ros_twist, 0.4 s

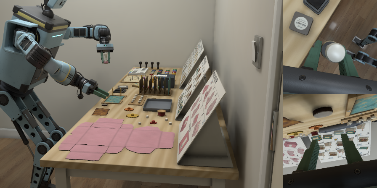R 524 -270 59, 91 -6 -42, 7 100 0, 44. L 419 199 176, 15 -45 -88, -94 -33 0, 32. Base. Camera 965 -2098 533, -13 96 -24, 99 13 0

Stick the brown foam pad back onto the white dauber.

right_twist: {linear: {x: -0.015, y: -0.004, z: 0.135}, angular: {x: 0.19, y: 0.84, z: -0.58}}
right_gripper: {position: 0.044}
left_twist: {linear: {x: 0.000, y: 0.000, z: 0.000}, angular: {x: 0.00, y: 0.00, z: 0.00}}
left_gripper: {position: 0.026}
cmd_vel: {linear: {x: 0.000, y: 0.000}, angular: {z: 0.000}}
